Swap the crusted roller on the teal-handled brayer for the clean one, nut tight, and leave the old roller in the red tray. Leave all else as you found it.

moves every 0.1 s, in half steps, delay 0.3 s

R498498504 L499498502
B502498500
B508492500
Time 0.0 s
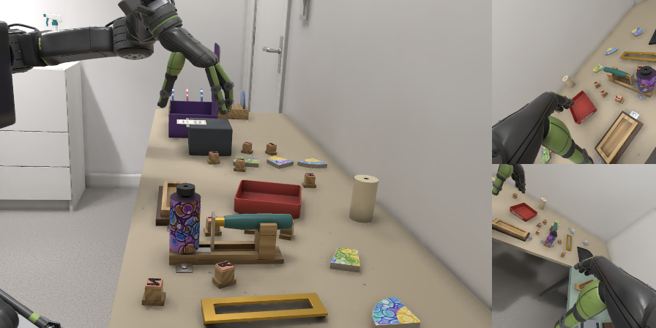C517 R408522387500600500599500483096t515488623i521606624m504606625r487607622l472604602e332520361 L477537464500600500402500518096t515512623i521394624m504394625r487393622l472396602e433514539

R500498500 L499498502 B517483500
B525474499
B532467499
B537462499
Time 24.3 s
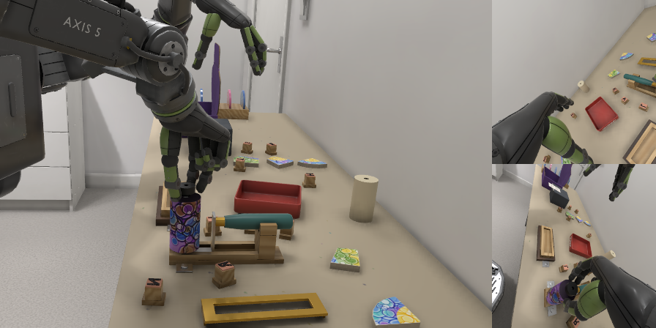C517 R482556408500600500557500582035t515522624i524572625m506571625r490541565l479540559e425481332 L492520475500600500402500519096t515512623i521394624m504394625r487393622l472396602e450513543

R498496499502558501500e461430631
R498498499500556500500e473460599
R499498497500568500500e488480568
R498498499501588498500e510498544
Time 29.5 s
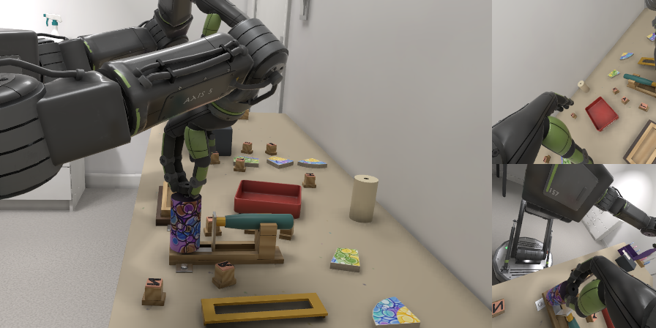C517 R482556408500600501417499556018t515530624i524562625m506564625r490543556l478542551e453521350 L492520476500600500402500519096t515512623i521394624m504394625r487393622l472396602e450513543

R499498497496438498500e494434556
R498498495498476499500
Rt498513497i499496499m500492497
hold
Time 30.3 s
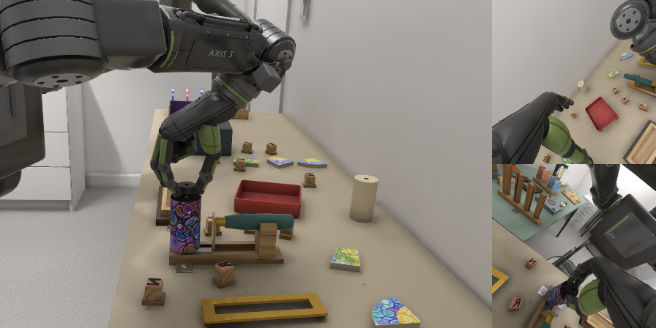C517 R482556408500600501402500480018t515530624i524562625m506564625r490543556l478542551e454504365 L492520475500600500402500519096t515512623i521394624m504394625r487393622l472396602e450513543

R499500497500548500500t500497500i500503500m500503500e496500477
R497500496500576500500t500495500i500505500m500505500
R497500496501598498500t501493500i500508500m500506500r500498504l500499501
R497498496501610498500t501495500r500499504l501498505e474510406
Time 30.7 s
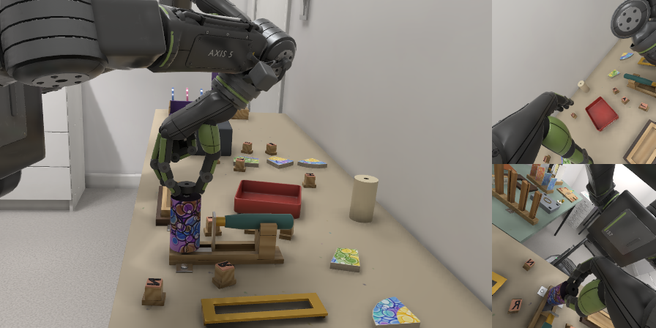C517 R482556409500600500400500494021t514529624i524563625m506566625r490543556l478542551e453504363 L492520476500600500402500519096t515512623i521394624m504394625r487393622l472396602e450513543

R496498498500612500500m501502500r500498507l500499504e463514400
R496498498502612501500i500501500l500499503
R496496498503612499500r500501503l500500502e443482412
R496494498501612498500r500500502
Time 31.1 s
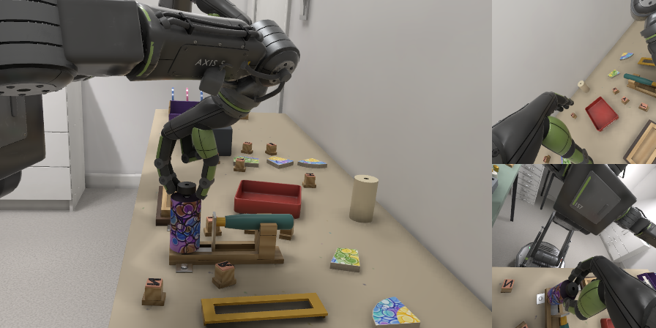C517 R482556408500600499421501562034t515522624i524571625m506572625r490541560l478540554e448506344 L492520475500600500402500519096t515512623i521394624m504394625r487393622l472396602e450513542

R496496498501610498500r500500502l501500502e433442448
R496496498501604498500
R497496501501600498500r500500502l500500502e439400508
R496496503501594498500
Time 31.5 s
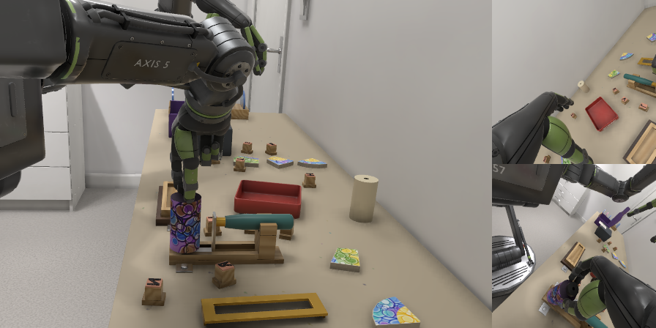C517 R482556408499600499492501600035t515522624i524572625m507572625r490541564l478540557e435498329 L492520475500600500402500519096t515512623i521394624m504394625r487393622l472396602e450513543

R496494503501588498500l500500501e442358603
R497494501501580498500
R499494497501564498500e451402635
R499496497503548499500e471452587
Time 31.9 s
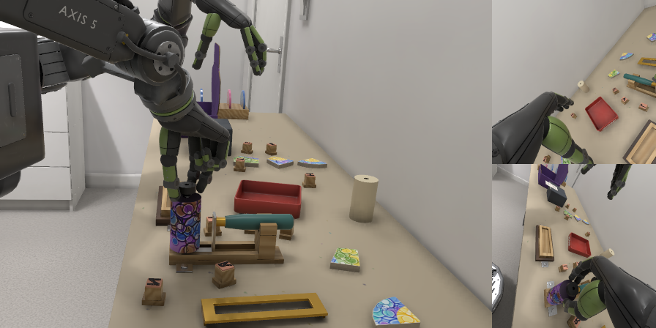C517 R481557409499600499560501580035t515522624i524572625m507572625r490541566l478540559e423473339 L492520475500600500402500519096t515512623i521394624m504394625r487393622l472396602e450513543

R499498497502540501500e485478553
R499498497500538500500e490484544
R500498500500538500500e490484547
R499498502500548500500e495488547
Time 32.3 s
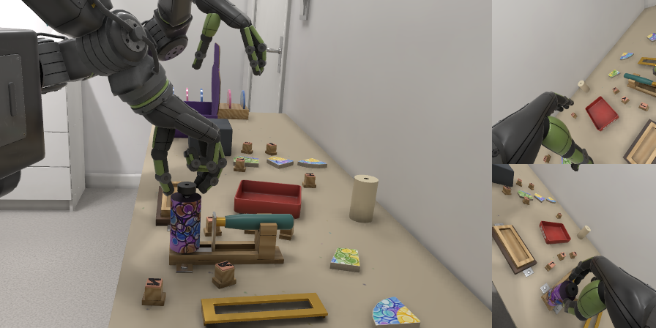C517 R481556409500600500589500546035t515522624i524572625m507572625r490541566l478540559e415459360 L492520476500600500402500519096t515512623i521394624m504394625r487393622l472396602e451513542

R499498502500572500500e506498540
R500498500501596498500e526510528
R500498500501608498500e549526520
R500500500502610501500e567540518
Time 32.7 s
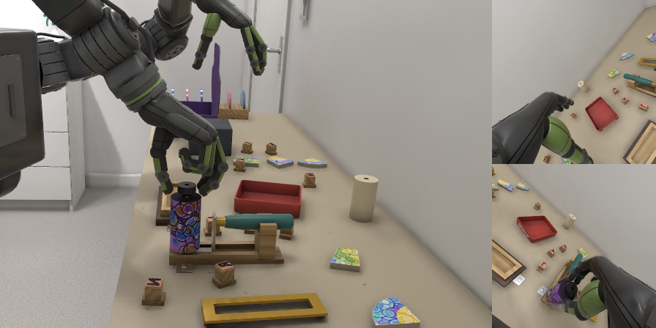C517 R481556408499600499599501514035t515522624i524572625m507572625r490541566l478540559e414457369 L492520476500600500402500519096t515512623i521394624m504394625r487393622l472396602e450513543

R498500499502612501500e580554516
R498500499500612500500e586568513
R498500499499612502500e587582507
R498502499501612503500e583592502
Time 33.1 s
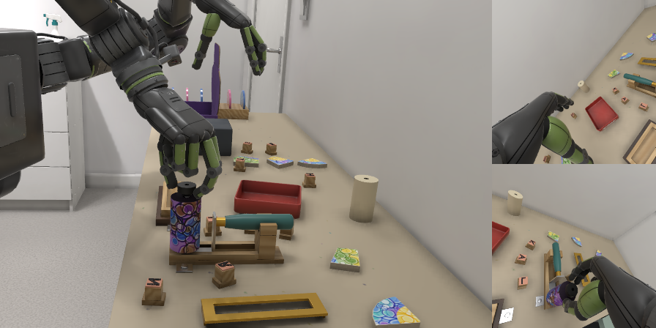C517 R482556409500600500579500439035t515522624i524572625m507572625r490541566l478540559e427465373 L492520476500600500402500519096t515512623i521394624m504394625r487393622l472396602e451513542

R497502496502612501500e577600496
R497502496500600500500e564596491
R497500496499560502500
R497500496
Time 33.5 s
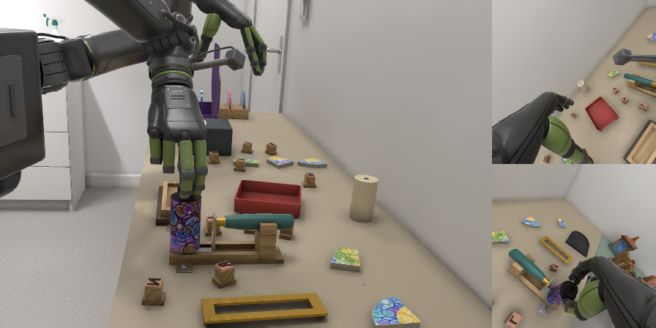C517 R482556409501600500509500400035t515522624i524572625m507572625r490541566l478540559e445483373 L492520476500600500402500519096t515512623i521394624m504394625r487393622l472396602e451513542

R496498498500504500500
hold
hold
R501500498t500505500i500494500m500495500e505512496
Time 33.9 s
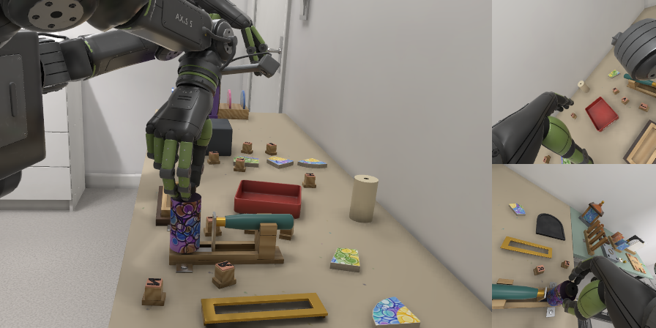C517 R482556409500600500472500404035t515522624i524572625m507572625r490541566l478540559e449490373 L492520476500600500402500519096t515512623i521394624m504394625r487393622l472396602e450513542

R501500498i500491500e508518493
R499500497500502500500t500505500i500496500m500495500e508518493
Rt500504500i500496500m500494500e506512494
Rt500504500
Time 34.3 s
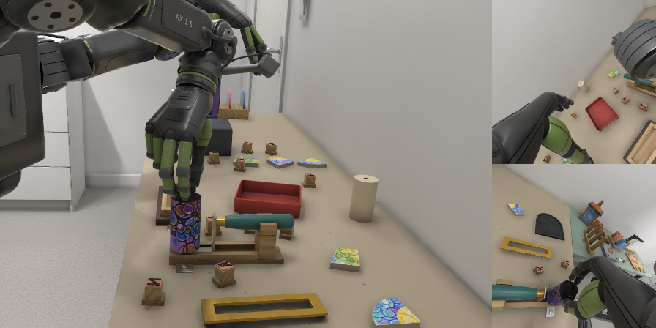C517 R482556409500600500471500404030t515524624i524569625m507569625r490541566l478540559e450492372 L492520476500600500402500519096t515512623i521394624m504394625r487393622l472396602e451513542

R498498499501496498500t499500500i500501500m500499500e505510496
R497498501501474498500t501515496i499494498m499494497r500500498l501500499e496492495
R498498499502446501500t503528489i498487495m499487493r500500497l501500498e477456501
R498496499500418500500t503531487i498485495m499485493l501500497e463434493
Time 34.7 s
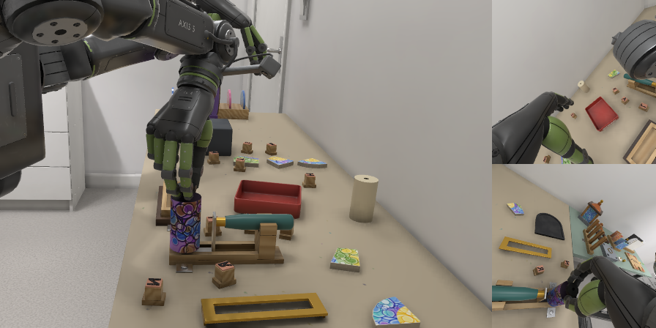C517 R482556409500600500471500404022t515528625i524564625m507565626r490541566l478540559e451495371 L492520476500600500402500519096t515512623i521394624m504394625r487393622l472396602e450513543

R496496498500398500500i498484495r500500497e464448469
R495496497500390500500t501527489i497484495r500500497l501500498
R496498498500390500500t500524490i497485495l500500498e480498419
R496498498500390500500t499523491i497486495m500487495r500500497l500500498
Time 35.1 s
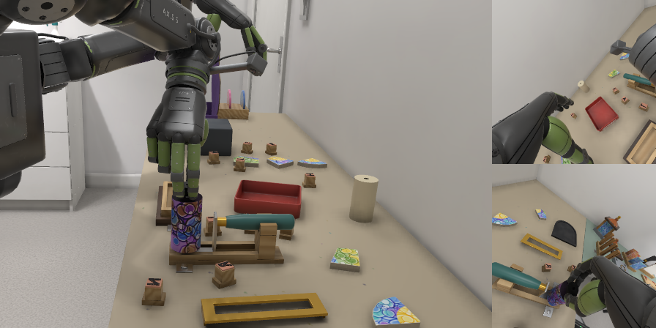C517 R482556409500600500517500402017t517532623i524564625m506563625r490540564l479540557e445484368 L492520476500600500402500519096t515512623i521394624m504394625r487393622l472396602e450513542

R496498498500390500500t499520493i498488496m500489496l500500498
R496498498502390501500t499519494i498489497m500490497r500501497l500501498e467522398
R496498498502392501500t498517494i498490497m500491496r500501497l500501498
R497498496500396500500t498516495m501492497
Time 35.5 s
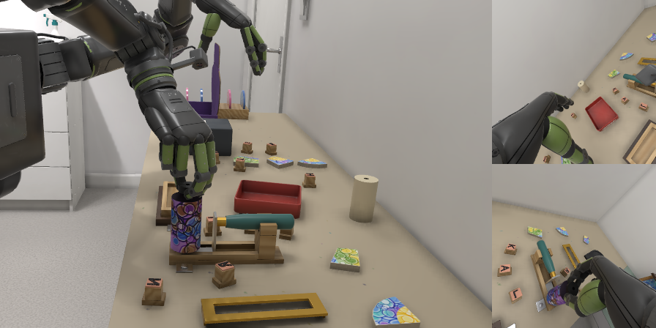C517 R482556409500600500584500446017t517531624i524564625m505563625r490540560l479540554e440486349 L492520475500600500402500519096t515512623i521394624m504394625r487393622l472396602e451513542

R497498496500400500500t498514496i498492498m501493498r500501498l500501499
R499498497500408500500l500501499e473544440
R499500497502416501500m500493497r500501499
R501500498502422501500t499513496i499493498m500494497r500501499
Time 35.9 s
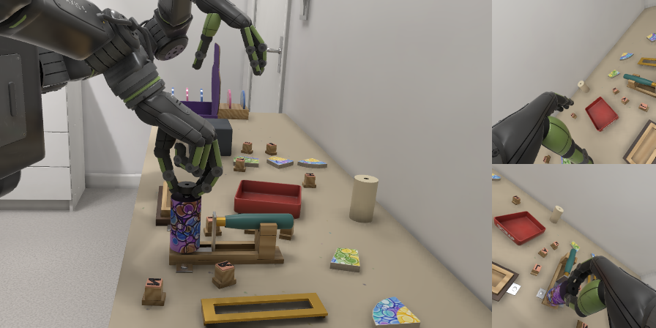C517 R482556409500600499597500523018t516530624i524564625m506563625r490541557l478541552e433494329 L492520475500600500402500519096t515512623i521394624m504394625r487393622l472396602e450513543

R501500498502422501500i499494498e511570479
R501500498500418500500t499512496m500495498e526596489
R499500497500414500500t499514496i499493498m500494498e537608507
R498500499500406500500t500516495i499492498m500493497
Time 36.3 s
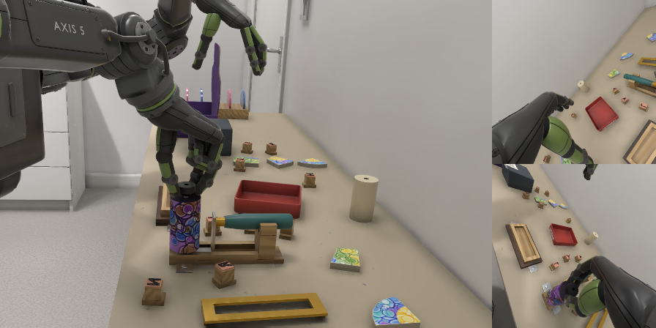C517 R482556409500600500566500575019t515529624i524563625m506563625r490542556l478542551e432505322 L492520476500600500402500519096t515512623i521394624m504394625r487393622l472396602e450513543

R498500499500398500500t500519494i499491497m500492497
R498500499500392500500i498491497
R499500502498388499500t500518494
R499500502498386499500e556492594
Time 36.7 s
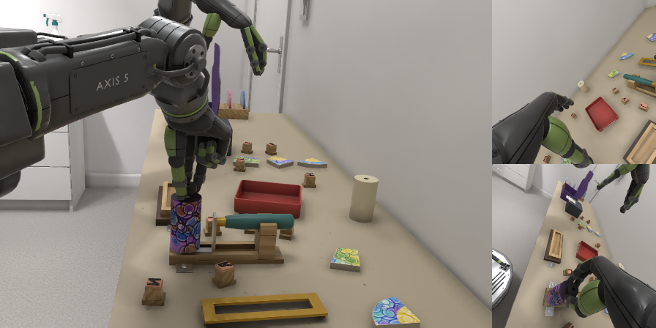C517 R482556408500600500505500600019t515530624i524563625m506563625r490543556l478542551e441522327 L492520475500600500402500519096t515512623i521394624m504394625r487393622l472396602e450513543

R498500499498388499500
R498500499498388499500e539464596
R500500500498388499500e525432593
R500498500498390499500e510412590
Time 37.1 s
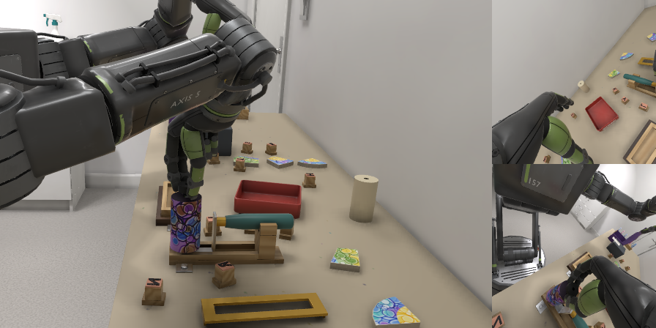C517 R482556408500600501430500572019t515530624i524563625m507563625r490543556l478542551e452523345 L492520475500600500402500519096t515512623i521394624m504394625r487393622l472396602e450513542

R498498499496400498500e499406586
R499498497496438498500e495434559
hold
hold
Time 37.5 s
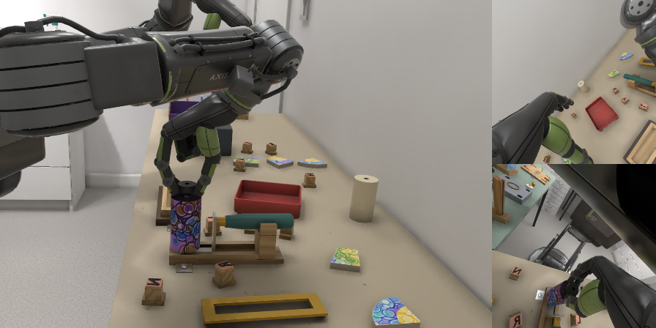C517 R482556409499600501400499499019t515530624i524563625m507563625r490543556l478542551e454507364 L492520476500600500402500519096t515512623i521394624m504394625r487393622l472396602e450513543

hold
hold
hold
Rt500514496i499492498m499493497
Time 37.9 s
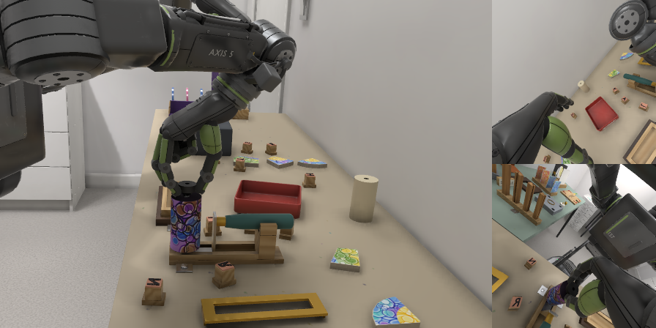C517 R482556409500600500402500481019t515530624i524563625m507563625r490543556l478542551e454504366 L492520475500600500402500519096t515512623i521394624m504394625r487393622l472396602e451513542

R496498498500506500500t500505499i500497499m500498499
R497498496500526500500t500499500i500501500m500501500
R499500497501548498500t500497500i500503500m501503500
R499500497501574498500t500495500i499505500m500505500e489496453
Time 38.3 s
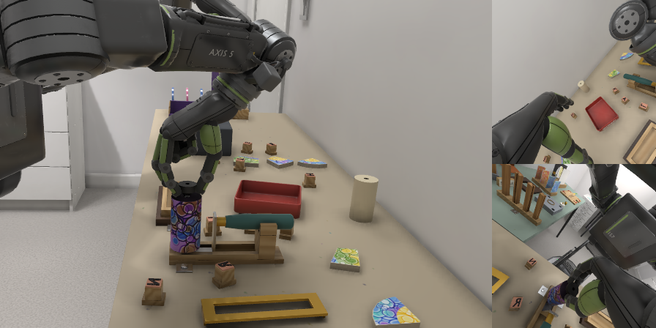C517 R482556409500600500402500481019t515530624i524564625m506563625r490543556l478542551e454504366 L492520476500600500402500519096t515512623i521394624m504394625r487393622l472396602e450513543

R497500496501594498500t501494500i499507500m500507500r500500503l500498504
R496498498500604500500i500505500m500505500r500499504l500499503e474510410
R496496498502608501500t500498500r500498507l501498506e470534397
R496498498503608499500r500499504
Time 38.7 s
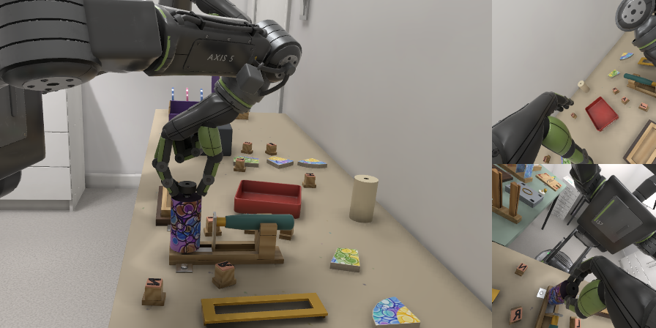C517 R482556409500600499403500524027t515526624i524568625m507568625r490543556l478542551e452504356 L492520476500600500402500519096t515512623i521394624m504394625r487393622l472396602e450513542

R497498496501608498500r500501503l500500503
R496496498501608498500r500500502l500500502
R496496500501606498500e438456441
R497496501501600498500
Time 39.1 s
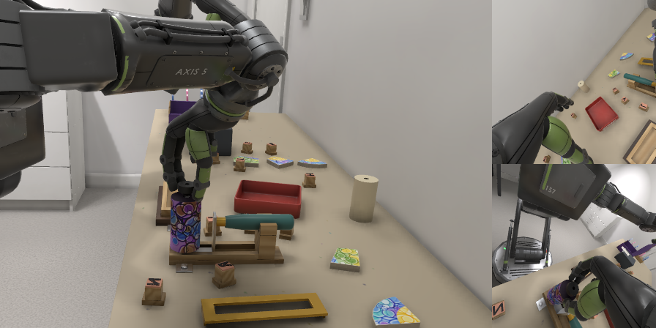C517 R482557408500600499449501586035t515522624i524571625m507572625r490541563l479539557e443506335 L492520475500600500402500519096t515512623i521394624m504394625r487393622l472396602e450513543

R498496499501596498500r500499502l501500501e445422488
R498496499503588499500
R497496501503580499500e455390546
R496496503500576500500
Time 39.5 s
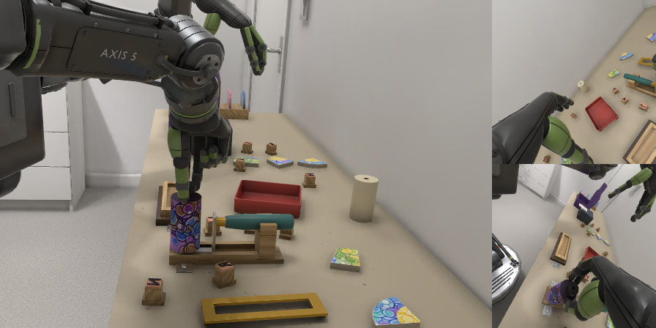C517 R482556408500600499524501597034t515522624i524571625m507572625r490541564l478539559e431494327 L492520475500600500402500519096t515512623i521394624m504394625r487393622l472396602e450513543

R497494501500568500500
R497496501501558498500
R498496499501552498500
R498496499502552501500e468448608
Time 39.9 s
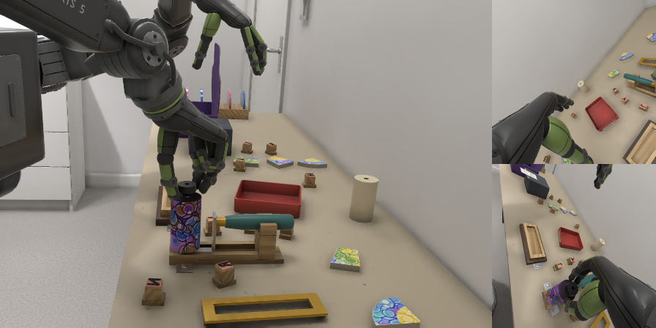C517 R482556409500600499574501567034t515522624i524571625m507572625r490540566l479539559e421470342 L492520475500600500402500519096t515512623i521394624m504394625r487393622l472396602e450513543

R498498499502560501500e480474578
R499498497500570500500e494488556
R500498500500578500500e510500535
R499498502502588501500e532514520
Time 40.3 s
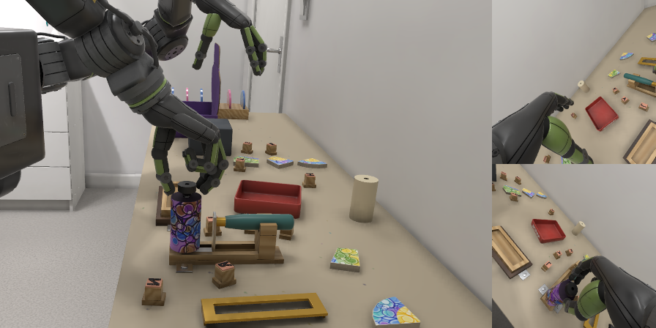C517 R482556409500600500594500533034t515522624i524571625m507572625r490540566l479539559e414457365 L492520476500600500402500519096t515512623i521394624m504394625r487393622l472396602e450513542

R499500502502600501500e553530515
R500500500500606500500e569544515
R498500499500608500500e580558512
R498500499500608500500e587570508
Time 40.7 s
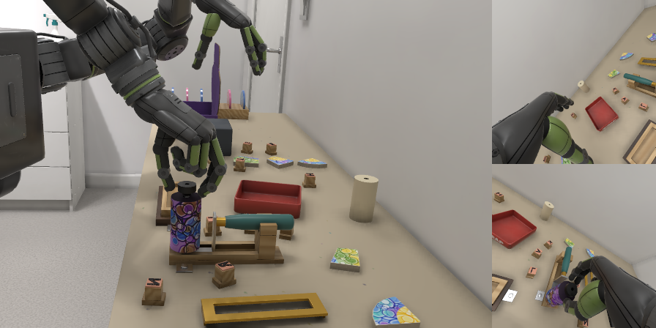C517 R482556409500600500596500473034t515522624i524571625m507572625r490540566l479539559e420460371 L491520476500600500402500519096t515512623i521394624m504394625r487393622l472396602e450513542

R499500497500606500500e586582506
R499500497499606502500e580592503
R498502499501606503500e573600499
R496502498500590500500e557588495
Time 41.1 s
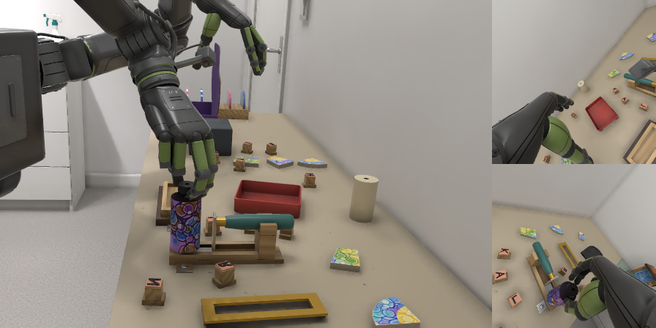C517 R482556409501600500547500412034t515522624i524571625m507572625r490540566l479539559e437474373 L492520476500600500402500519096t515512623i521394624m504394625r487393622l472396602e451513542

R498502495500572500500e538564498
R498500495499562502500e504504527
R496498498500550500500e479462550
R499494502501526498500
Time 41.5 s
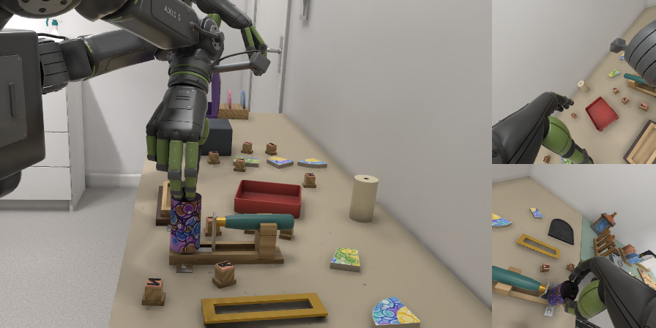C517 R482556409500600500479500402034t515522624i524571625m507572625r490540566l479539559e449492372 L492520476500600500402500519096t515512623i521394624m504394625r487393622l472396602e451512542

hold
hold
R498500495
Re497494505
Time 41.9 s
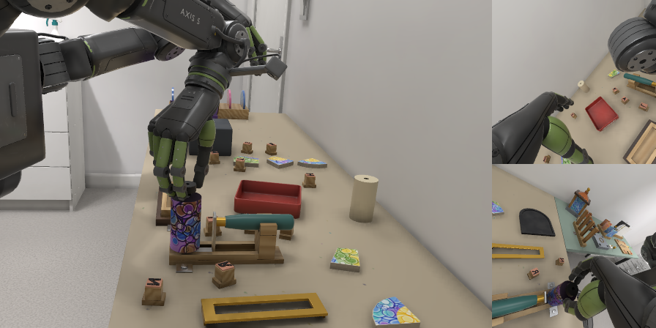C517 R482556409500600500452500412034t515522624i524571625m507572625r490540566l479539559e447487378 L491520476500600500402500519096t515512623i521394624m504394625r487393622l472396602e450513542

hold
hold
R498496499500502500500t500504500i500496500m500495500
R498496499
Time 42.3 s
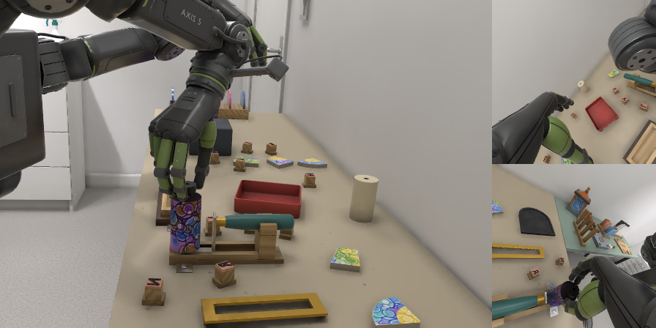C517 R482556409500600500452500412034t515522624i524571625m507572625r490540566l479539559e446486379 L492520475500600500402500519096t515512623i521394624m504394625r487393622l472396602e450513542

Rt500504500i500496500m500495500
R497498501501502498500t500503500i500496500m500495500
Rt500503500i500496500m500495500
R498498499500496500500t500503500i500496500m499500500
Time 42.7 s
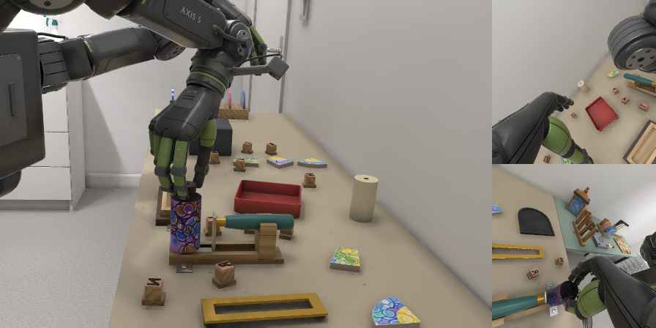C517 R482556409500600500451500413027t515526624i524568625m507568625r490540566l479539559e447486379 L492520476500600500402500519096t515512623i521394624m504394625r487393622l472396602e450513542

R496498498500474500500t500499500i500501500m500498499e503504490
R496500498500446500500t501514496i499494498m499491496r500500499l500500499e508516468
R496500498500418500500t502525491i498488496m499486494r500500497l500500497e511522451
R499498497500402500500t502521493i498490497m499489496e493492455
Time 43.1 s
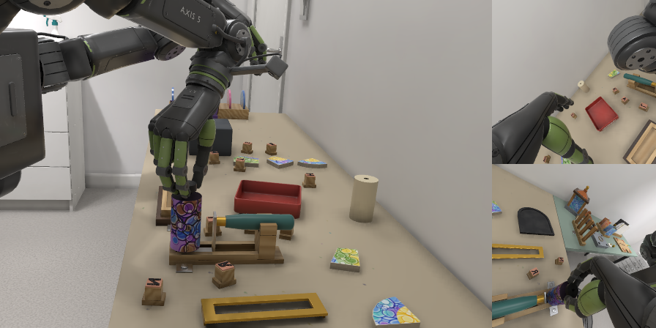C517 R482556409500600500454500411022t515528624i524564625m506566626r490540566l479539559e447486378 L492520476500600500402500519096t515512623i521394624m504394625r487393622l472396602e450513542

R498496499500396500500t501522492i498490497m500488495r500500497
R496496500500394500500t501525491i498488496m500486494r500500497l501501498
R496498500500394500500t501527490i498487496l501501498
R497498496500394500500t501528488i498486495m500485493r500500497l501501498
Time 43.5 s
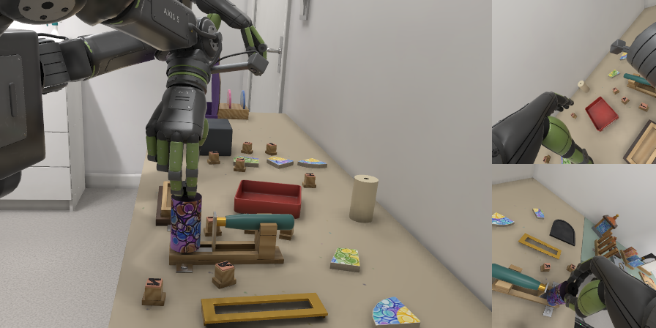C517 R482556409500600500515500401018t516530623i523563625m505563625r490540563l479539557e446486368 L492520475500600500402500519096t515512623i521394624m504394625r487393622l472396602e451513542

R497498496502394501500t500525490i499488496m500486494r500500497l500500498
R496498498502394501500t500523491i499489496m500487495l500500498
R496498498500394500500t499521492m500488495r499501497l500500498e467532402
R496500498500394500500t499519493i498491497m500489495l500501498
